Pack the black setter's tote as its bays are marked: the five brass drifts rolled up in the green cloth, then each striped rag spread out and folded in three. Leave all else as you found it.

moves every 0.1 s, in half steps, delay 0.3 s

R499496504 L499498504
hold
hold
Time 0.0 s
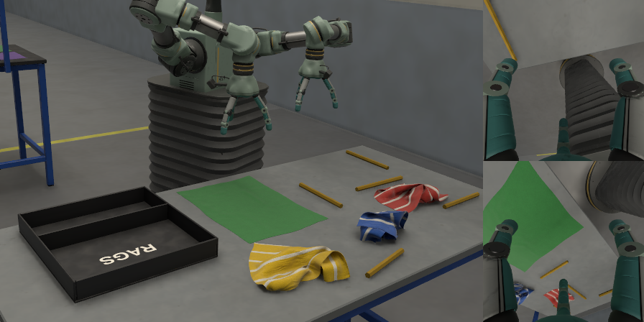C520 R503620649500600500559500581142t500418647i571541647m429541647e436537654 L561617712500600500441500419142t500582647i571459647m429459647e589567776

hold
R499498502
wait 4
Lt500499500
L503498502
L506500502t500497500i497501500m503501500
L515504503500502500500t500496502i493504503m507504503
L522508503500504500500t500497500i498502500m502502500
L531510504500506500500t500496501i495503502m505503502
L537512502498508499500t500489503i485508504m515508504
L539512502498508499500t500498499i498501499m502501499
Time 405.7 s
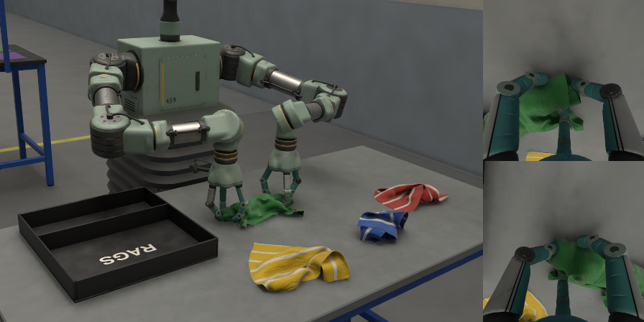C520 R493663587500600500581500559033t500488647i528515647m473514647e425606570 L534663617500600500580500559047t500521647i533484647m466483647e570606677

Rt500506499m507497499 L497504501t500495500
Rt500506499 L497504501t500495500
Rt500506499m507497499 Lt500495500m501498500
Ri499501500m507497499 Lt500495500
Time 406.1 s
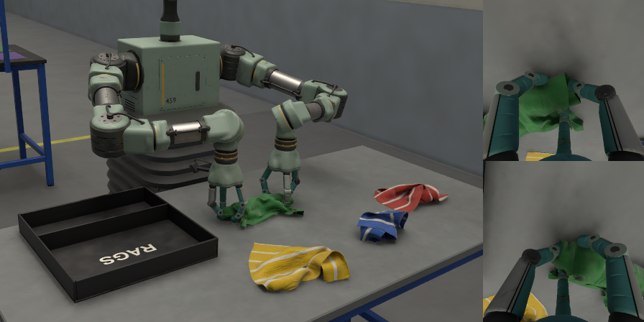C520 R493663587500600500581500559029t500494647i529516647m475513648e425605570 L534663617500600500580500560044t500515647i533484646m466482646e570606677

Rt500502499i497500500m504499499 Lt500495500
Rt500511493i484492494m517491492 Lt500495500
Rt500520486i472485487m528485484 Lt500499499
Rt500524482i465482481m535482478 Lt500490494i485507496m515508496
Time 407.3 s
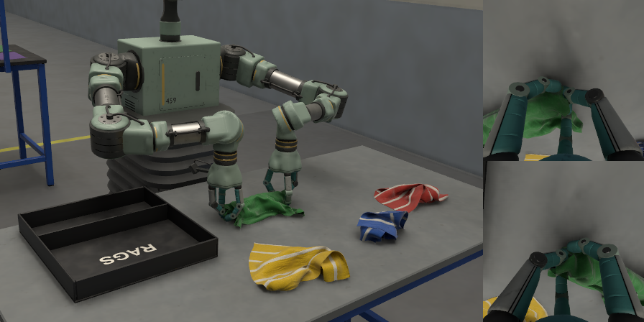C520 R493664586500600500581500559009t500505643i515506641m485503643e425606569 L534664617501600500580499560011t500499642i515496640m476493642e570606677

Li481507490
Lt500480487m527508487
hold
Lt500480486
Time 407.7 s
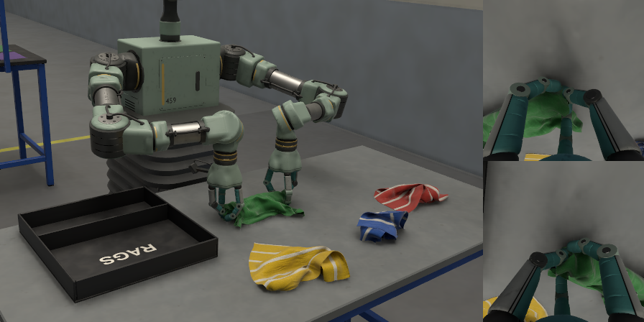C520 R493664586500600500581500559009t500505643i515506642m485503643e425606570 L534664617501600500580499560012t500499643i515495641m476494643e570606677

Lt500479486i480508489m528508487
hold
Lm528508486
Lt500478485i479509488
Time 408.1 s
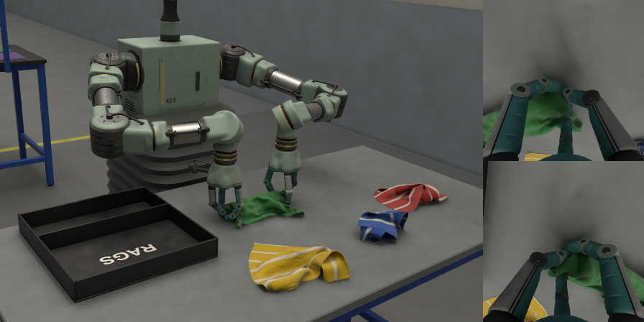C520 R493664586499600500581501559008t500505643i515506642m485503643e425606569 L534663618501600500580499560012t500498644i515495641m476494643e570606677

Li479509487m529509485
hold
hold
Li478510487
hold
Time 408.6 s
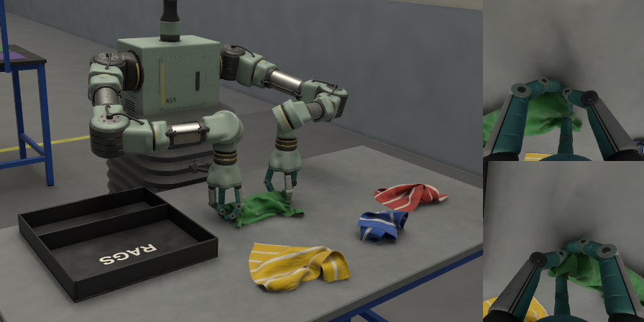C520 R493664586499600500581501559008t500505643i515506642m485503643e425606569 L534663618501600500580499560012t500497645i515494642m477495644e570606677

hold
hold
Lt500478484
hold
hold
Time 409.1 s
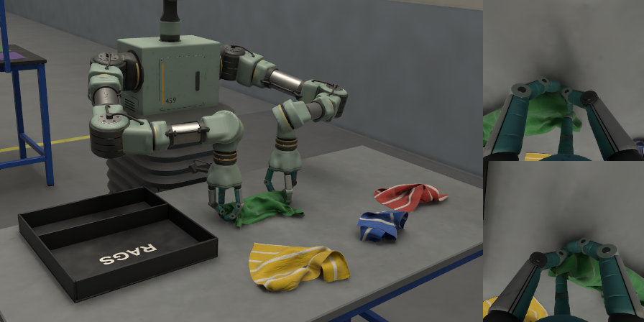C520 R493664586499600500581501559008t500505643i515506642m485503643e425606569 L534663618501600500580499560012t500497645i514494642m477496643e570606677

hold
hold
hold
hold
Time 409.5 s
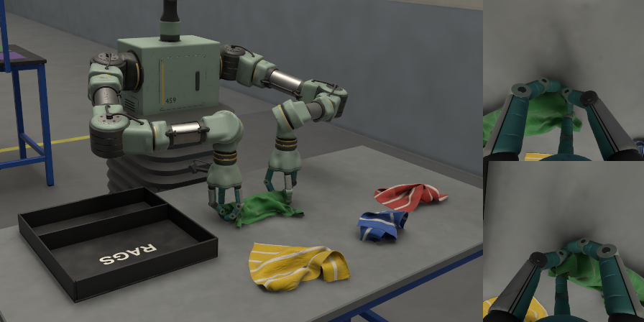C520 R493664586499600500581501559008t500505643i515505642m485503643e425606569 L534663618501600500580499560012t500497645i514494642m477496643e570606677

Lm530507485
hold
hold
hold
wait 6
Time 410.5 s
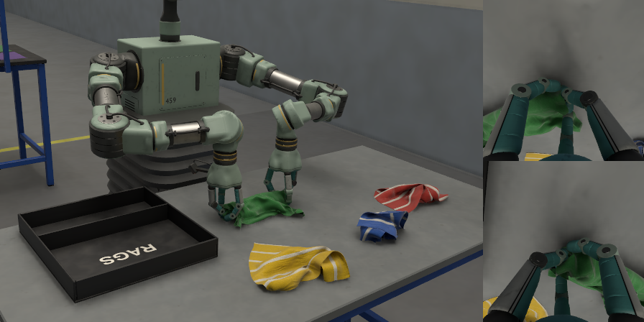C520 R493664586499600500581501559008t500505643i515505642m485503643e425606569 L534663618501600500580499560012t500497645i514494642m477497644e570606677

hold
hold
hold
hold
Li478510486
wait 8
L491502496
R506496506 L491500496
R506492506 L491498496
R505490508 L492494497
R503486507 L492490497
R503484507 L491488499
R503482507 L491486499
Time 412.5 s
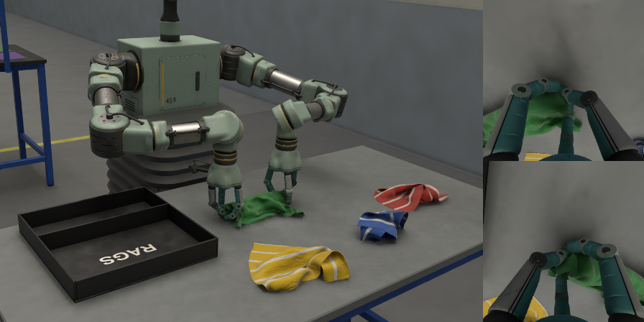C520 R493664586499600500581501559008t500505643i515505642m485503643e425605569 L534663617501600500580499560012t500497645i514494642m477497644e570606677

R503480507i479492488 L491484499m529507485
R503482507t500516488i482494490m524491485 L492482497
R503482507t500512491i485496492m522493487 L495482497t500480484
R502484504t500513491i484496492m522492487 L496484499t500481486i479510488m526505487
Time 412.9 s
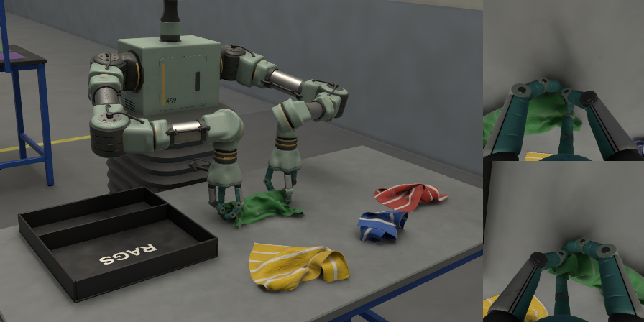C520 R493662586499600500581501559009t500506643i515504642m485503643e425604569 L534662617501600501580499560011t500497645i514494642m478497643e570605677

R502486504t500513490i483495491m523492486 Li479510487m527505485
Rt500514490i481494490m525491485 L496490499t500494495i480508487m520503489
R499492502i483494490m522492486 Lt500503503i489503494m508499497
Rt500501500i484495491 Lt500506505i490502495m508498498
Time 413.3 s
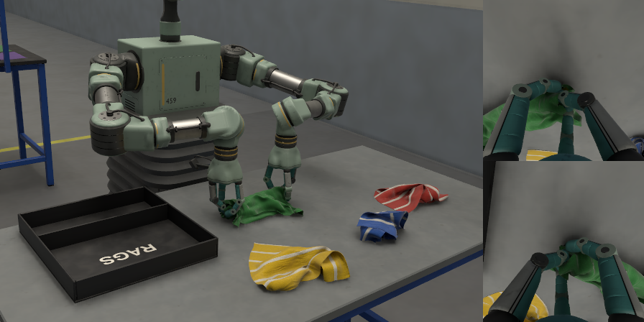C520 R493661587499600500581500559009t500508642i515504642m486503643e425603569 L534661617501600500580499560012t500484636i511497641m486501640e570604677

Ri483495490m518494487 Li489502494
Lt500503503i488503493m509499496
Lt500502502i487503492m510499495
Rm519495487 Lt500501501i486503491m511499495
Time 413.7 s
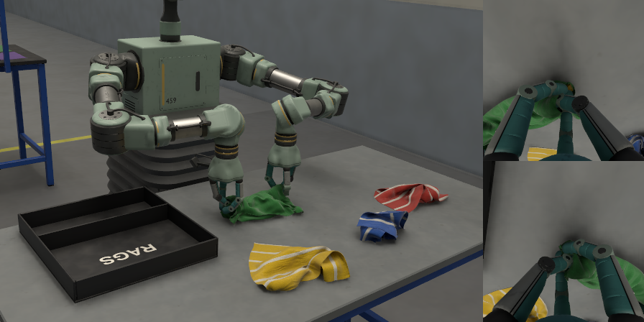C520 R493660587500600500581500559010t500522632i510501640m494498640e425603569 L533660617501600500580499559006t500478632i506501638m495504637e570604676

hold
Lt500501500i485504490m512500494
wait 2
L499496502
R499494502 L499494502
R499492502 L499490502
R499490502 L498488503
R499488502 L498486503
R496488502 L499486502
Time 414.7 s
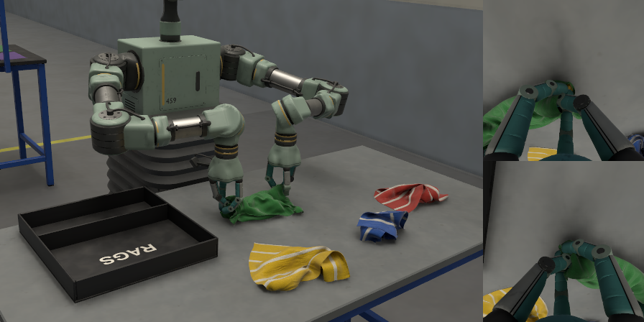C520 R493660587500600500581500559009t500521633i510500640m494497640e425603569 L533660617501600500580499559006t500479632i505502639m495504637e570604676

R498486503 L499486502
L499486502
R499488502 L499486502
hold
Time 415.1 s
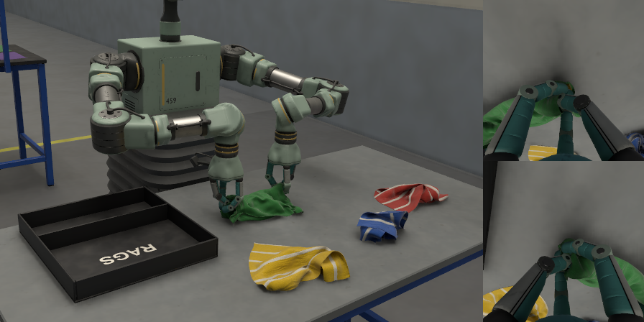C520 R493659587500600500581500559009t500521633i510500640m494497640e425602569 L533658617501600500581499559006t500479632i505502639m495504637e571603676

Lt500500501
hold
hold
hold
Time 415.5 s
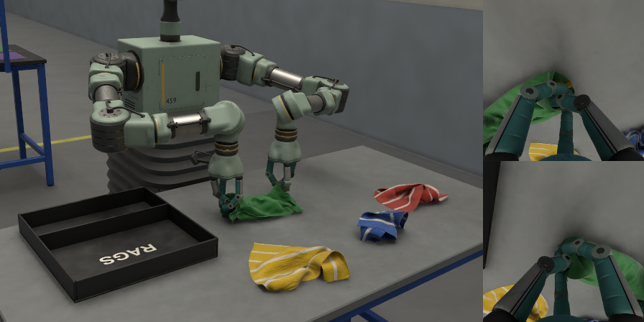C520 R493658587500600500581500559009t500521633i510499640m494497640e426602569 L533656617501600500580499559006t500480632i505502639m495504637e571602676

hold
hold
hold
hold
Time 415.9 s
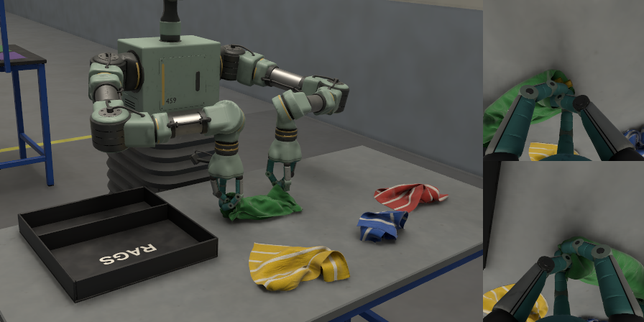C520 R493658587500600500581500559009t500521633i510499640m494497640e426602569 L534656617501600500580499559006t500479633i505502639m495504637e571602676

hold
R497498501
R496502499 L501500503499500502500
R496504499 L501502503
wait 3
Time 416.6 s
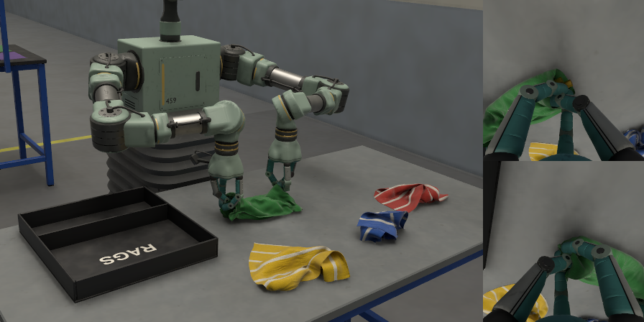C520 R493658587500600500581500559009t500521633i510499640m494497640e425602569 L533656617500600500580500559006t500479633i505502639m495504637e571602676

hold
R496492499 L501492503i486504491m510502494
R493486500t500494504i486499494m514498492 L503488507t500507504i490502495m507501497
R489476498t500475511i498505502m500507502 L506480509t500524510i503495503m495494505
